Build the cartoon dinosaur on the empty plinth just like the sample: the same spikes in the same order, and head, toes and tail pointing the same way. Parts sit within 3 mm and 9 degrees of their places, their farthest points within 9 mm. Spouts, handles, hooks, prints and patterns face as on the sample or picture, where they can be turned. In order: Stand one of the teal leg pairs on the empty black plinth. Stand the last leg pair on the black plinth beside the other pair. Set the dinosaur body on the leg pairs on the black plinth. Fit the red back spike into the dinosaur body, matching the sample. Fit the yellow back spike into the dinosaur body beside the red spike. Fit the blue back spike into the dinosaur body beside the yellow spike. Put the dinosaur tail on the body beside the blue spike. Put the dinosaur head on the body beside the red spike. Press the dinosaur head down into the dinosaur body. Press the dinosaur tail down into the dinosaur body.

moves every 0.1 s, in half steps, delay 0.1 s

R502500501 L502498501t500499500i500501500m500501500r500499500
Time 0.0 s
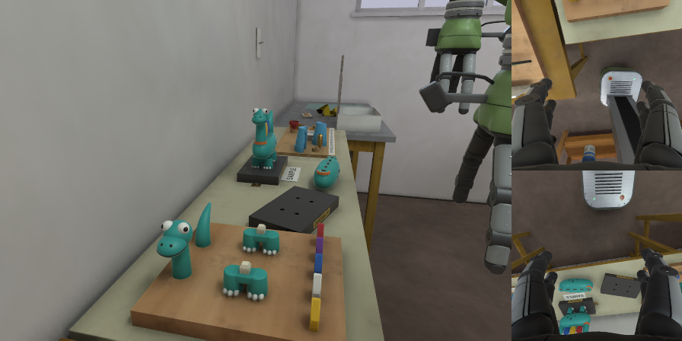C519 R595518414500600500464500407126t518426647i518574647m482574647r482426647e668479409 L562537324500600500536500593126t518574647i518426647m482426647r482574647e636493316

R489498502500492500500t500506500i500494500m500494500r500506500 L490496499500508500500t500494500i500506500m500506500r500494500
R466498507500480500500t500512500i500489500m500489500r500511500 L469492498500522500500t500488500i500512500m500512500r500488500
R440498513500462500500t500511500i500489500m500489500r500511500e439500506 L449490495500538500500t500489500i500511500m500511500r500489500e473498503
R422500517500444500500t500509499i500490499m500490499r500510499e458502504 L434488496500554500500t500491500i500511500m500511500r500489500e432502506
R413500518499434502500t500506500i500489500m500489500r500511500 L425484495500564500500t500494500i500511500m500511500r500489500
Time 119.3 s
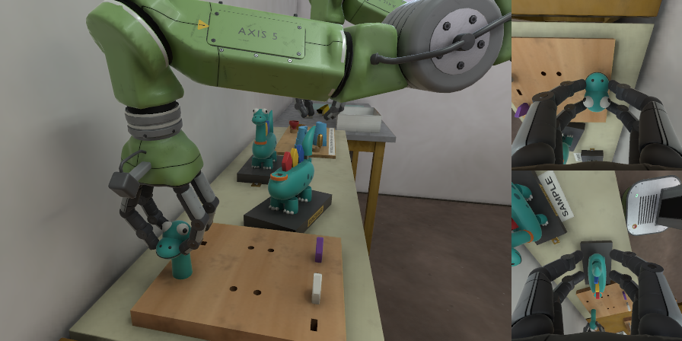C519 R536527435500600500585500447034t518475646i518525647m482525647r482474647e611482437 L474555348504599515403500523027t518522646i518479645m482479645r482521645e548494345

R479512463524500485500t500505500i500494500m500494500r500505500 L504500501
R486522474516500491500t500505500i500494500m500494500r500505500 L504486501t500482493m500524490
R494526487508500496500t500504500i500494500m500494500r500505500 L507470505
R501518498503500499500t500504500i500494500m500494500r500505500 L517454517499502502500m500523490
Rt500504500i500494500m500494500r500505500 L532446535500506500500
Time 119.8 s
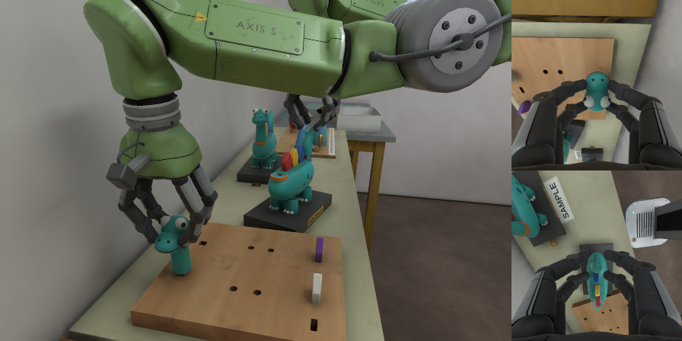C519 R532532429509599513585500447019t518482646i518517647m482517647r482481647e604479432 L474552348504599515403500523027t519522646i518479645m482480645r482521645e549494345

Rt500504500i500494500m500494500r500505500 L548444555500510500500
Rt500504500i500494499m500494499r500505500 L558448569500514500500
Rt500504500i500494499m500494499r500505500 L562454577501516498500
Rt500504500i500494500m500494500r500505500 L561456579501518498500
Rt500504500r500505500 L563460579501518498500
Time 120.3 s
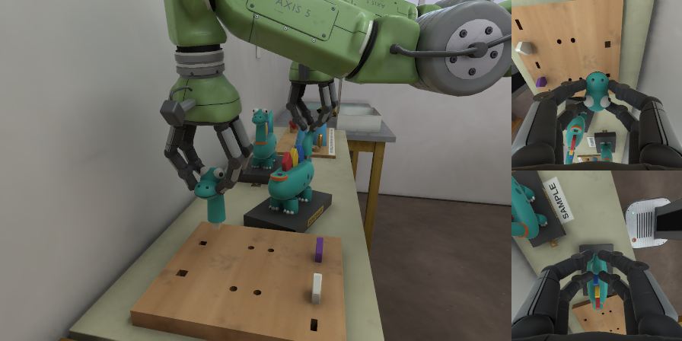C519 R532532430509599513585500447003t518489646i518508646m482508646r482489647e603480431 L488538366504599514406499535027t519522646i518479645m482480645r482520645e560495353

Rt500504500i500496500m500496500r500505500 L565460580501518498500
Rt500504500r500505500 L565460580501518498500
Ri500499499m500499499r500503499 L565460580501518498500
Rt500506498i500490496m500490496r500509496 L566464578501516498500
Rt500504498i500493497m500493497r500506497 L561472572501512498500
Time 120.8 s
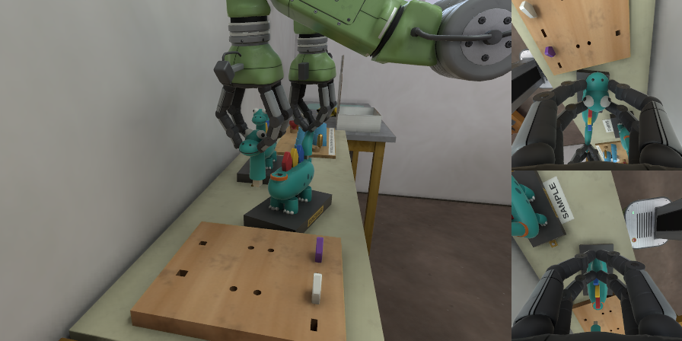C519 R532532430509599513585500447000t518493647i518506647m482505647r482493647e603480431 L504529387506599513413499549027t519522646i518479645m482480645r482520645e571491361

L548486557501508498500
L531500538501506498500
L515504518
Rt500503499 L506502506
L504498501501500498500
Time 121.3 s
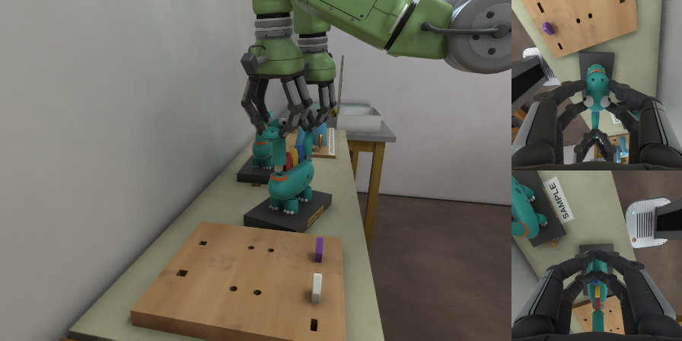C519 R532532430508599513585500447000t518493647i518505647m482505647r482493647e603480431 L511528395508599513415500553027t519522646i518479645m482480645r482520645e575490363

Rm500495498
Rt500503498
hold
R504500501i500495498r500505498
L504500501497500501500
Rt500503499 L507504505494498504500
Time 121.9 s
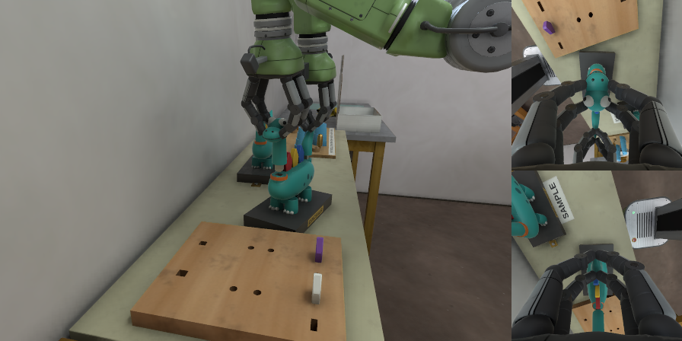C519 R532532430508599513585500447000t518493646i518504646m482505647r482493647e603480431 L511528395508599513415500553027t519522646i518479645m482480645r482520645e575490364

Rt500504498i500492496m500491496r500508496 L508508507494498506500
L507508505e503508503
Rt500505498 L504508501e500502500
Ri500492496m500490495r500509496 L503512499e498500499
Rt500507497i500490495m500489494r500511495 L504510499498500499500
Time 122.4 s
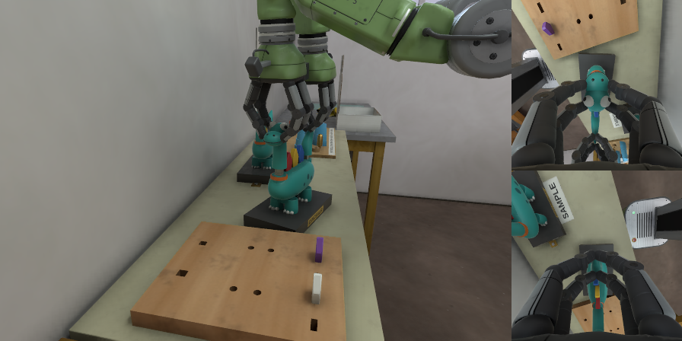C519 R533532430508599513585500447000t518493646i518503646m482505647r482493646e603480431 L511530396506599510415500552027t519522646i518479645m482480645r482520645e577492364

Rt500509497i500488495m500487494r500513495
Rt500510496i500487494m500486494r500514494 L504502501
Rt500509496m500487494r500513494
Rr500513494
Rm500486493r500514493 Lt500491497i500514496m500512496r500487496
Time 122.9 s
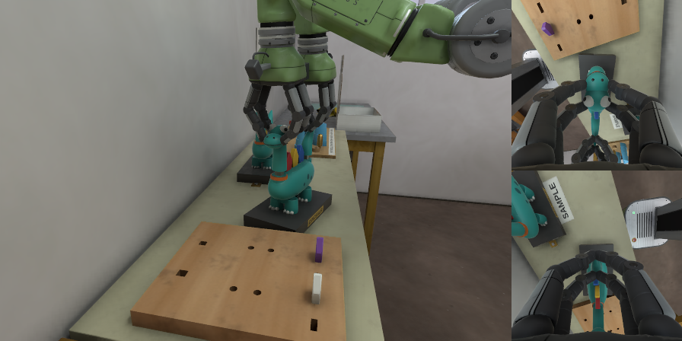C519 R533532430508599513585500447000t518493646i518503646m482504647r482493646e603480431 L511531396506599509415500552027t519522646i518479645m482480645r482520645e577492364

Rt500509496i500487493 L504500501t500499500i500501500m500501500r500499500
L504498501t500501500i500499500m500499500r500501500
Lt500501500i500499500m500499500r500501500
Re497502501 L504508501499500502500t500502500i500499500m500499500r500501500e502500501
Rt500510495i500485493m500484492r500515493 L504526501497500503500t500502500i500498500m500498500r500502500e506512500
Rt500512494i500482490m500482490r500518491 L504540501494500504500t500510500i500490500m500489500r500510500e509522503
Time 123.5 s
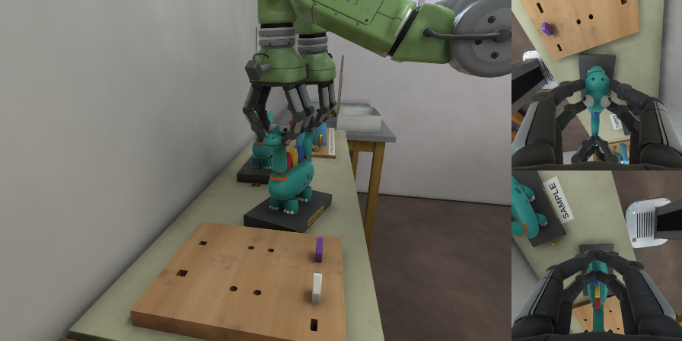C519 R532532430508599513585500447000t518493646i518504646m482504647r482493646e603480431 L511533396505600508415500552034t519526646i518476646m482477645r482523646e578492364

Rt500514493i500479489m500479488r500521489 L504542501494500504500t500516500i500484500m500484501r500515501
Rt500514493i500479488m500478487r500522488 L503538503494500504500t500512501i500487501r500513501
Rt500515492i500478487m500477487r500523487 L505540504494500504500t500505501
Rt500516492i500477486m500476486r500524487 L505542504492502506500i500498500
Rt500517491i500475485m500475485r500526486 L505542504
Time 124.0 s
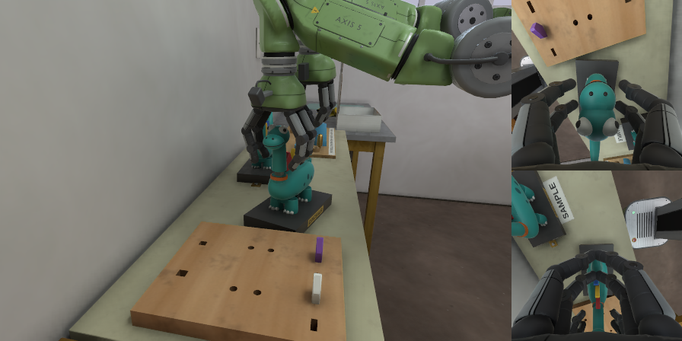C519 R532532430508599513585500447000t518493646i518503646m482504646r482493646e603480431 L512544397501600502415500553062t519539647i518461647m482462646r482538647e580499365

R504504501t500518490i500474484m500474484r500527485 L505536504494500504500m500499500r500501500
R504516501t500519490i500473483m500472483r500528484 L504526501
R504522499t500519489i500472482r500528483 L504518499
R504522499i500473483 L504516499
R503520499t500518490m500473483r500526484 L504522499501500498500
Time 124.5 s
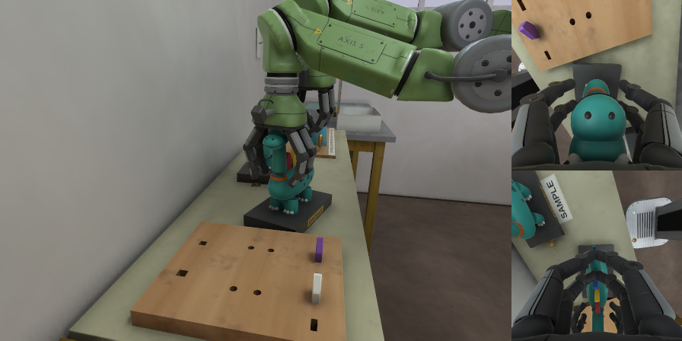C519 R533535430508599513585500447000t519493646i518503646m482504646r482494646e604482431 L512551397499600500415500553062t519539647i518461646m482461646r482539647e581503365

R501526496501500498500t500514493i500479488m500479488r500521489 L503524499
R501534496t500510496i500485493m500485493r500514493 L501526498
R505540498t499506498i500491496m500491496r500508497 L501528498
R507542498i500489495m500489495r500509496 L503530497
Rt499507497i500487494m500487494r500510496
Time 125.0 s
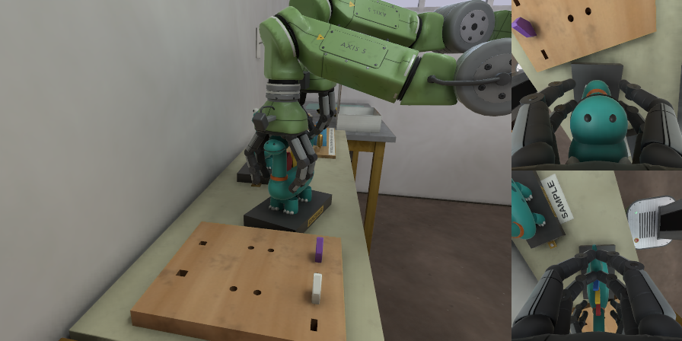C519 R533536430507599514584502446000t519493646i518505647m482505647r482494645e603484431 L513553397499600500415499553062t519539647i518461646m482461646r482539647e581504365

Rt499508497i500486494m500486494r500512496
Rt499509496i500484493m500484493r500513495
Rt499510496i500483492m500483492r500514494
R504528499t499508497i500486493m500486493r500512495 L503522497t500502499i500498500m500497500r500503500
R504508501498500499500t499501499i500496497m500496497r500502499 L503506499501500498500
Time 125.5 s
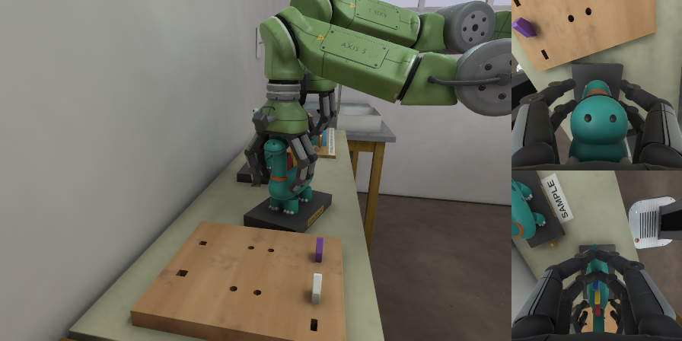C519 R533536429507599514585502447000t520493646i518505647m482505647r482494645e603484431 L513553397499600500415499553063t519539647i518461646m482461646r482539647e581504366

R502500501499500502500t499492500i500508499m500508499r500492501 L502498501500500500500i500498500m500498500r500502500
R502498501t499489501i500513500m500513500r500488501
R508494503t499494502i500509501m500507500r500494501 L504490499
R513480511495500502500t499493501i500509501m500508501r500493501 L507476498
R520472522489500507500t500491500i500510500m500510500r500490500 L505468493t500498500i500503500m500503500r500497500
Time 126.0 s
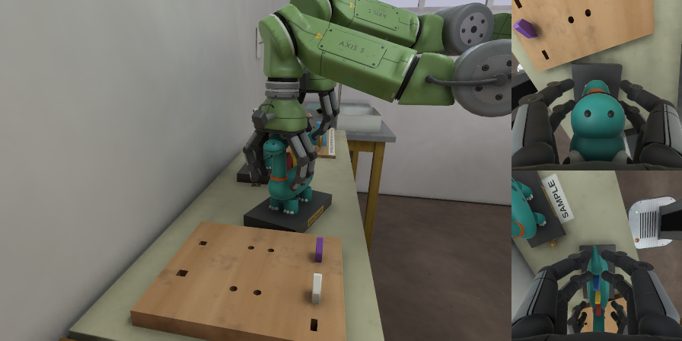C519 R533535430506599513585502447016t518484647i518516647m482515647r482485646e606484432 L512551397499600500415499553066t519541646i518459646m482459646r482541647e582503365

R526474535479500512500t500486500i500515500m500515500r500485500 L502466482503498499500t500491500i500513499m500513499r500487499
R530478542473500516500t500484500i500517500m500517500r500482500 L497470461508492496500t500497500i500504500m500504500r500496500
R531478545471500517500t500487500i500515500m500515500r500485500 L491474435513486492500i500499500m500499500r500501500
R529478544469500517500t500492500i500509500e546516537 L487480417519482490500
R528478542469500517500e544512537 L485484410521478488500e487490457
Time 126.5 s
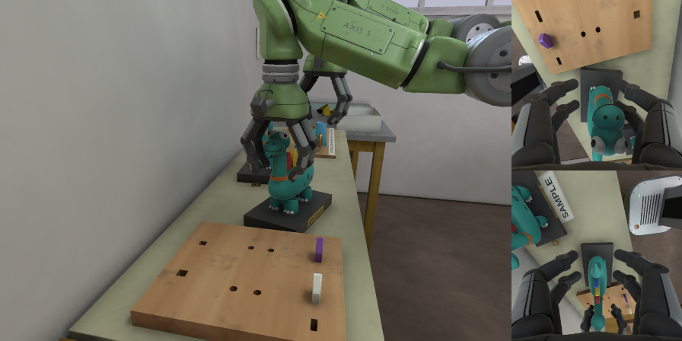C519 R539529439494600493584502446055t518464647i518535647m482535647r482465647e616488439 L511544387503600507412499547057t519537646i518464646m482464646r482536647e581500361

R525480536474500514500 L487488411521476488500
R523486531481500510500 L489488411522478491500
R515488522489500507500 L489486422519482494500
L493490440512488496500
L495494465505492498500
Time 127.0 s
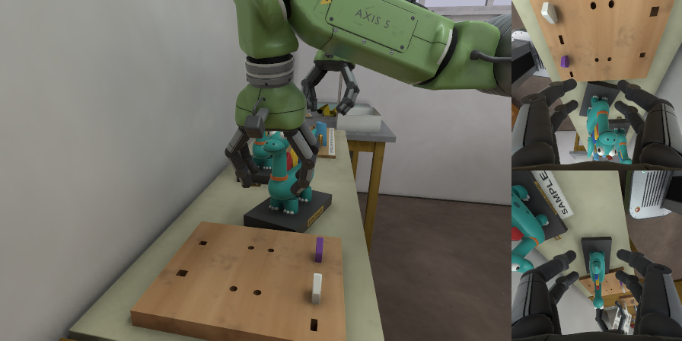C519 R543525446484595475584500446059t518462647i518538647m482538647r482462646e625491446 L508541365508596528404499529059t519537646i518463646m482462646r482538646e578496349

R502500501 L499496485
L501498498
hold
hold
hold
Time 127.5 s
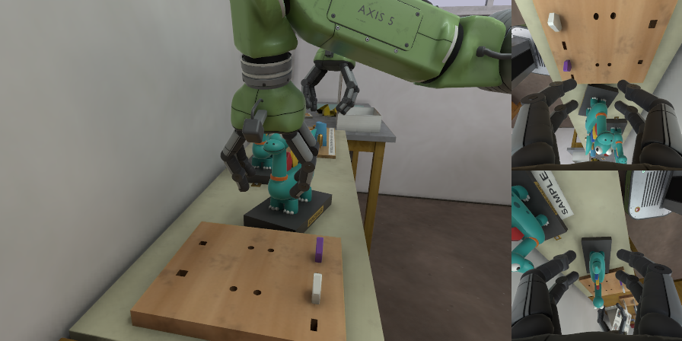C519 R543525446484596475584500446059t518462647i518538647m482538647r482462646e625491446 L507540363508596528404500527059t519537646i518463646m482462646r482538646e578496348

hold
hold
R493512485501500498500t500503500i500497500m500497500r500503500 L505496517498502499500t500502500i500498500m500499500r500502500
R480526467503500497500t500505500i500495500m500495500r500505500 L508494537496504501500t500501500i500499500r500501500
R465540448506498494500t500505500i500495500m500495500 L510504561490512503500
R458546439509498493500t500505500i500495500m500495500r500505500 L513518579483518507500
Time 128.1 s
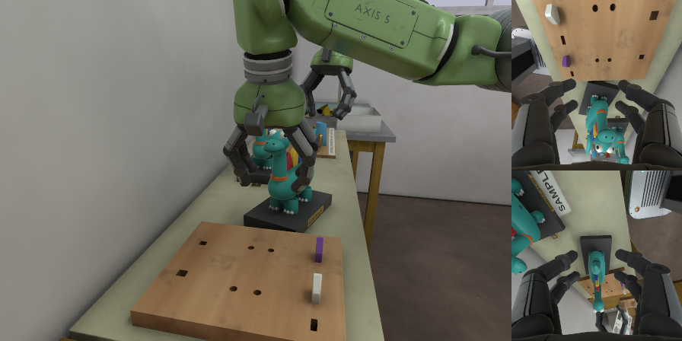C519 R540528442486596477584500446053t518466647i518534647m482535647r482465646e623491445 L508540367508596526404500529061t519539646i518462646m482462646r482538646e578495350

R464542445509498493500t500504499i500495499m500495499r500505499 L514526586478522509500
R476530460t500510498i500485497m500485497r500515497 L515530584477522511500i500499500r500501500
R490514480502500501500t500501500i500499500m500499500r500501500 L516530582479522512500
Rt500498501i500503501r500497501 L517528578481520510500
R504498501 L515522565487514508500
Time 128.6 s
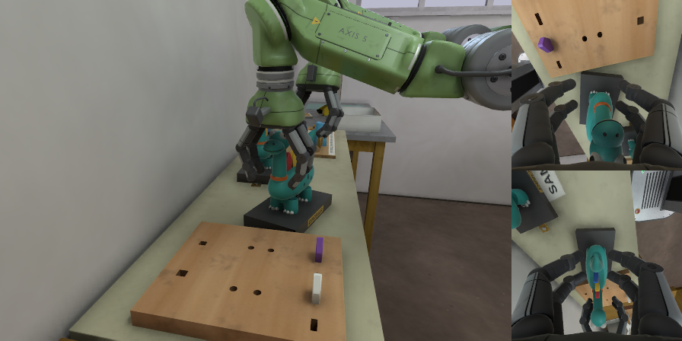C519 R533537431491598482585498447037t518473646i518526646m482526646r482474645e615493440 L510548389503600505412500548061t519538646i518461646m482462646r482539646e580501360

R504498501500500500500 L511516546492508506500
Rt500499500 L507508524497504503500
hold
hold
hold
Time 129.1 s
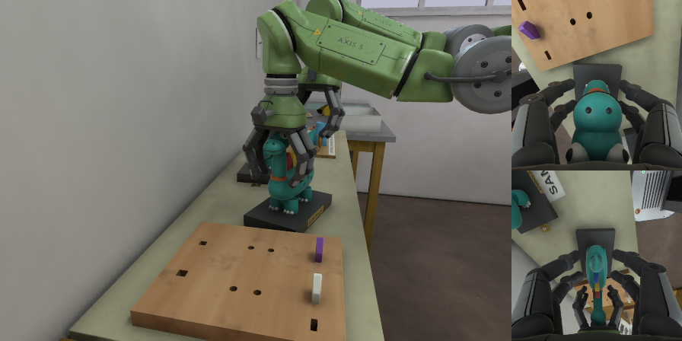C519 R533537431491598482585498447044t518470647i518530647m482530646r482470646e615493440 L512551397500600500415500552061t519538646i518461646m482462646r482539646e581503365

hold
hold
R501512498t500505500i500495500m500495500r500504500 L502502501
R498524495 L501504503
R496530492t500505500i500495500r500504500 L501506503
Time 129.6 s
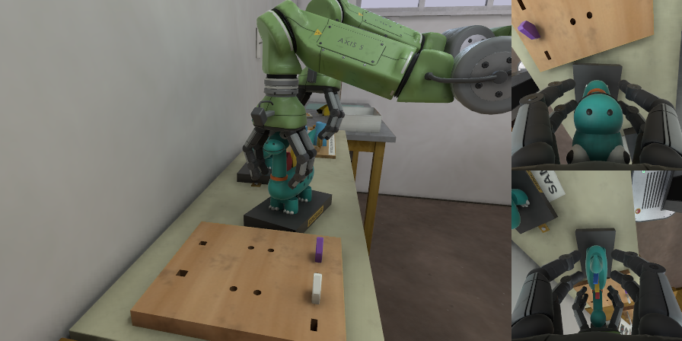C519 R533538431491598482585498447039t518472647i518528647m482528646r482472646e614493440 L512551397500600500415500552061t519538646i518461646m482462646r482539646e581503365

R497524490t500503499i500496499m500497499r500503499 L502504501500502500500
R500520494t500506498i500491497m500491498r500509498 L503504499
R503512499t500505500i500496500m500496500r500504500 L503502499
R504506499t500503501i500497501m500497501r500503501 L504502499
R502502501t500502501i500498501m500498501r500502501
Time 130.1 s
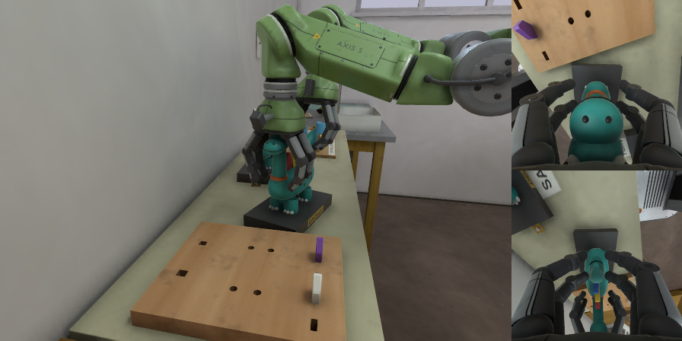C519 R532544430491598482585498447024t518480646i518520646m482520646r482479646e614496439 L512552397500600500415500553061t519538646i518461646m482462646r482539646e581504365

R502502501t500504501i500496501m500497501r500503501 L502502501
Rt500503500i500497500m500496500r500504500 L502502501
Rt500501499m500498499r500502499 L503502499
Rt500503498i500494498m500493498r500507498
Rt500501500i500499500m500497500r500504500 L503502499
hold
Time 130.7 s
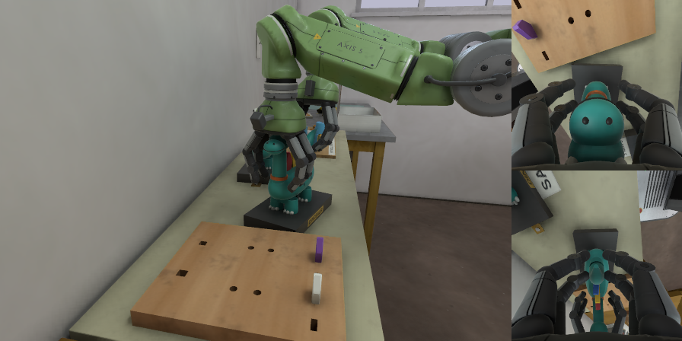C519 R532544430491598482585498447016t518484646i518515646m482518646r482481646e614496439 L512553397500600500415500553061t519538646i518461646m482462646r482539646e581504365

Rt500499501i500502501m500497500r500505500
Rm500496499
R503500499503500499500t500502500i500498500m500497499r500503499
R501498496510500495500t500503499i500496499m500494498r500506498
R498496493515500493500t500506498i500491497m500489496r500511496 L503504499
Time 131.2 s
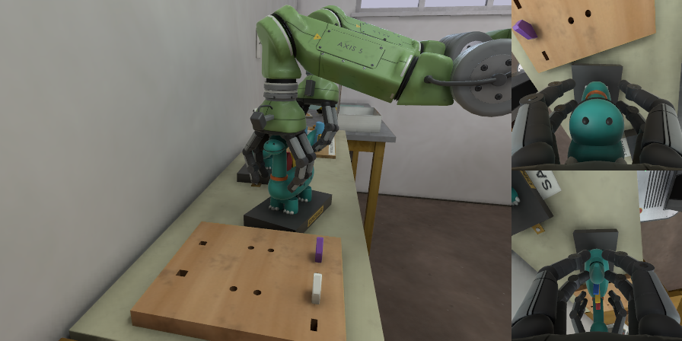C519 R532544430491598482585499447015t518484647i518515647m482519647r482482647e614496439 L512553397500600500415500553061t519538646i518461646m482462646r482539646e581504365

R496494492519500490500t500508497i500487495m500484494r500516494
R498494493519500490500t500507497i500489495m500483493r500517493
R498494493516500491500m500483494
R499496496513500494500t500500499i500500499m500488496r500513496
R501500498t500496501i500506502m500494498r500506498 L504504499
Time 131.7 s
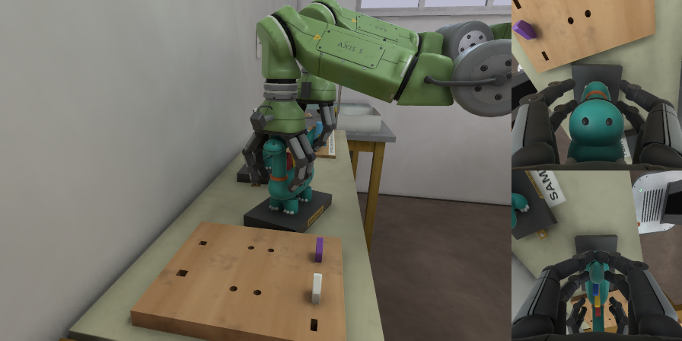C519 R532543429499600497585499447000t518492644i518504643m482517647r482482647e609491435 L512553397500600500415500553061t519538646i518461646m482462646r482539646e581504365

R503504499
R504510501t500498501i500502501m500491497r500509497 L504506499
R504512501501500498500t500504499i500494498m500486495r500515495 L503508499
R504512501t500506498i500491497m500483494r500517494 L503508499
R504512501i500493497
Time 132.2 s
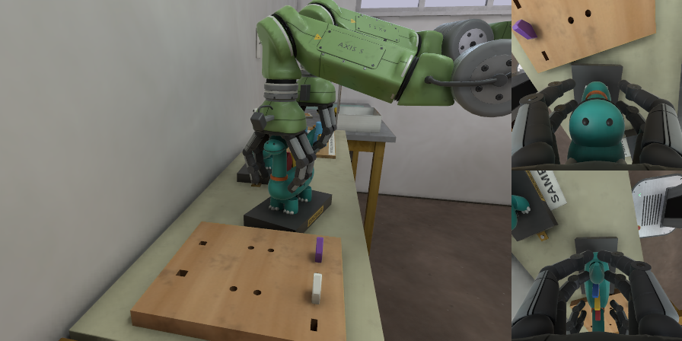C519 R532544429500600500585500447000t518491644i518506643m482518646r482482647e608491434 L512553397500600500415500553061t519538646i518461646m482462646r482539646e581504365

L504508499
Rt500496501i500505502m500493498r500508498
Ri500506502m500494498r500506498
Rr500507498
R502504501t500502499i500498499m500489496r500512496
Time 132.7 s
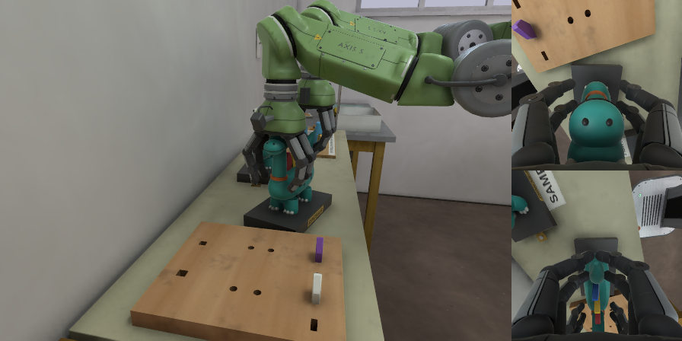C519 R532545428500600500585500447003t518489645i518507644m482517647r482482647e608491434 L512553397500600500415500553061t519538646i518461646m482462646r482539646e581504365

R502506501t500506498i500491496m500484494r500518494 L504510499
R504508501t500506498m500484494
R504510501i500495498r500517494 L505512498
R504512501t500500501i500500501m500488496r500513496
Rt500496502i500506503m500495499r500507499
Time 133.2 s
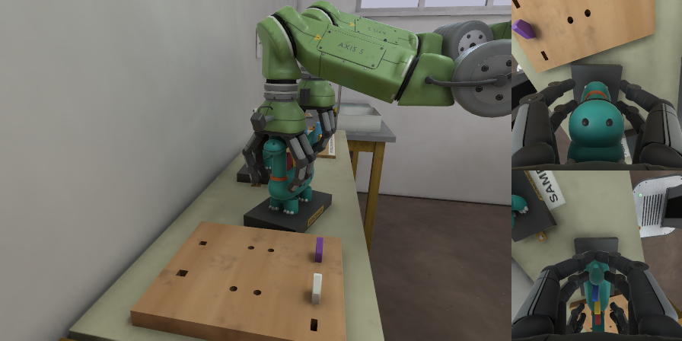C519 R531546428500600500585500447000t518492644i518505643m482517646r482482646e608492434 L512553397499600500415499553061t519538646i518461646m482462646r482539646e581504365

hold
Rt500500499i500499499m500489497r500512496
Rt500506497i500492495m500484494r500518493
Rt500505498i500492496r500517494 Lt500503500i500498500m500497500r500502500
R504504501500500500500t500498500i500501500m500490497r500511496 L504504499
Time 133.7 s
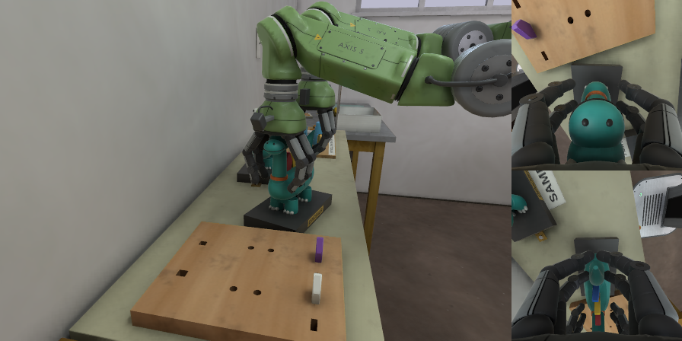C519 R531546428500600500585500447000t518491644i518506643m482517646r482482646e608492434 L512553397499600500415500553061t519538646i518461646m482462646r482539646e581504365

R502500501t500488502i500514503m500502499r500499499 L502498501500500500500
R502500501t500482503i500522504m500510501r500491500 L502498501
R504496501t500485502i500520503m500511501r500490500 L503496499
R504484499i500512502m500509501r500491501 L504484499
R503468499m500504500r500496500 L503470497t500497500i500502500m500503500r500497500
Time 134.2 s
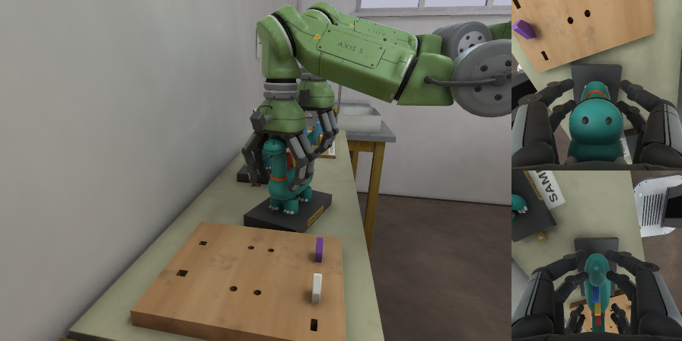C519 R532546429500600500585500447035t518474646i518525646m482526647r482474646e608492434 L512552397500600500415500553066t519541646i518459646m482459646r482541646e581503365

R503458499m500501500r500499500 L502464488502498501500t500496500i500505500m500505500r500495500
R505454504499500502500 L499468472503496497500t500489499i500516498m500515498r500485498
R513468517497500503500 L493474447509490493500t500497500i500504500m500504500r500496500
R522488533492500504500t500497500i500503500m500502500r500497500 L489478424516484491500t500502501i500496501m500497501r500503501
R531504545484500509500t500491500i500509500m500508500r500492500 L488482413520480490500r500507501
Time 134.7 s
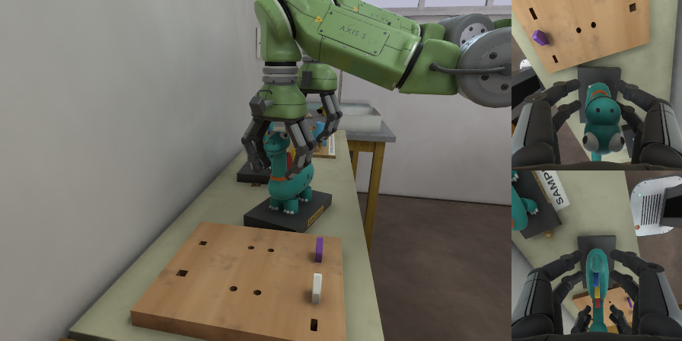C519 R532537430499600499585501447039t518472646i518528647m482528647r482472646e609488435 L511545391502600503413500550048t519533646i518470645m482469645r482531646e581500363

R535510551478500514500t500490500i500510500m500509500r500491500 L489486411521478488500
R537514551476500515500 L488484413522478491500
R533516550476500515500m500504500e549526530 L489486416520480492500e492494476
R528514542481500512500 L492490432515484495500e484494467
R521510531487500508500 L494492451510490495500e487492476
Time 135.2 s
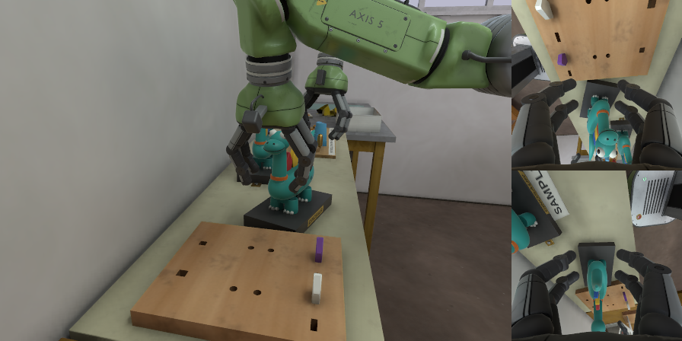C519 R540540442488597481585500447059t518462646i518537647m482537647r482463646e622496443 L508541369508597524405499532060t519538647i518462647m482463647r482538647e578497351

R511506517 L498496476e491494488
L501498492e495498496
R502500501 L502498501e497500501
Le497500501
hold
